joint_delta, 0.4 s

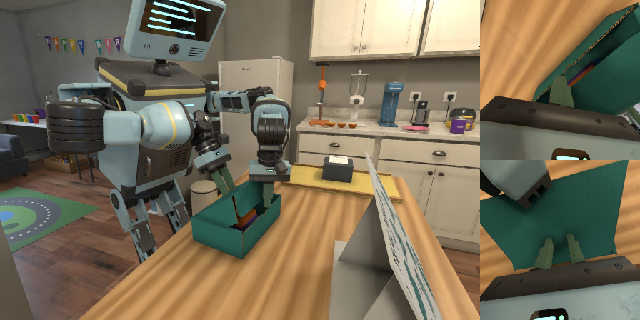R joints 114 31 -99 126 56 -83 92, 457 -80 973, 50 6 -86, 12 -99 0, 28. L joints 115 -2 -105 58 103 -79 5, 562 -30 941, -2 -1 -100, -80 -60 2, 0. Torso joints 449. Base. Camera 892 -590 1274, -58 76 -30, 80 60 -1

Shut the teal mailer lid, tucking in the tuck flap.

R487498493482488512491501 L497493501483500497490500 B500500500
